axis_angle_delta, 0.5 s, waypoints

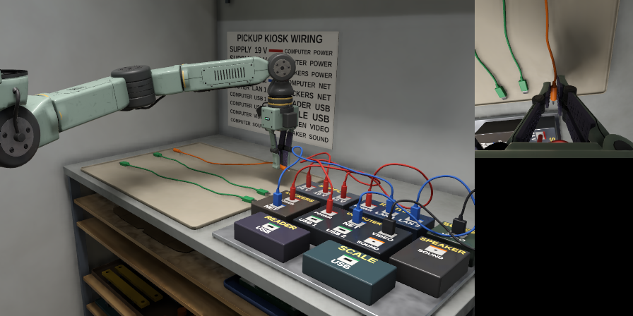R 862 -96 871, 0 -1 -100, 99 -11 1, 10. Base. Camera 36 -839 1207, 65 71 -28, 74 -67 -1

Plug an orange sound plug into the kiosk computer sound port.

position: -1.1 -3.6 15.9; rotation: 0.56 -0.20 -0.81 32.5; gripper: 0.1
base: 0.0 0.0 0.0
